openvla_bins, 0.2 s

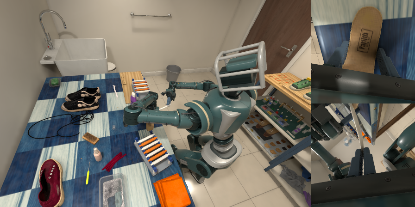R 100 7 1134, -23 80 -55, 36 59 72, 5. L -42 133 1070, -11 87 48, -99 -9 -6, 60. Base. Camera 1594, 10 -72 -69

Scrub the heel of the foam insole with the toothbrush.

109 130 122 128 128 128 0 128 128 128 128 128 128 128 128 128 128
